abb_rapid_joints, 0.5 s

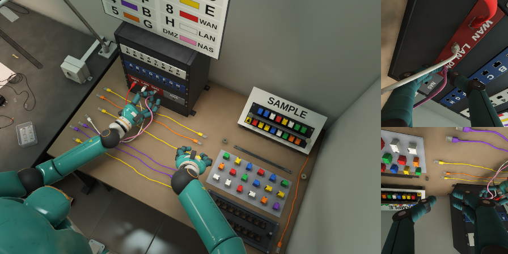R joints 96 87 -98 125 54 -43 -25, 506 -268 197, 62 15 -77, -23 97 0, 31, tips 0 -25 146, 12 24 147, -12 23 147. L joints 37 -4 -20 70 -62 -24 -79, 673 2 118, 99 -15 -4, 12 53 84, 12, tips 0 7 144, 12 -11 143, -12 -33 147. Torso joints 481. Base. Camera 159 -394 1171, 40 17 -90, 46 -89 3
T_ROB_R: MoveAbsJ [95.7,87.2,-97.9,124.8,54.5,-43.1,-25.1], vmax, fine, tool0;
T_ROB_R: g_MoveTo 31.3;
T_ROB_R: Set_thumb [0.0,-24.9,145.8];
T_ROB_R: Set_index [11.5,23.6,147.0];
T_ROB_R: Set_middle [-11.5,23.4,147.1];
T_ROB_L: MoveAbsJ [37.4,-3.6,-19.8,70.1,-61.9,-23.6,-78.5], vmax, fine, tool0;
T_ROB_L: g_MoveTo 11.5;
T_ROB_L: Set_thumb [0.0,6.6,144.5];
T_ROB_L: Set_index [11.5,-11.1,142.7];
T_ROB_L: Set_middle [-11.5,-32.9,146.7];
Set_torso [480.6];
Set_base [0.0,0.0,0.0];

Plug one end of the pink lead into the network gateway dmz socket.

T_ROB_R: MoveAbsJ [95.6,87.0,-98.0,124.4,54.7,-42.8,-25.3], vmax, fine, tool0;
T_ROB_R: g_MoveTo 31.0;
T_ROB_R: Set_thumb [0.0,-25.0,145.7];
T_ROB_R: Set_index [11.5,23.7,146.9];
T_ROB_R: Set_middle [-11.5,23.5,147.1];
T_ROB_L: MoveAbsJ [39.4,-7.0,-18.3,61.9,-88.5,-25.3,-54.6], vmax, fine, tool0;
T_ROB_L: g_MoveTo 0.0;
T_ROB_L: Set_thumb [0.0,-8.9,136.8];
T_ROB_L: Set_index [11.5,10.3,133.0];
T_ROB_L: Set_middle [-11.5,-33.2,146.6];
Set_base [0.1,0.0,0.0];
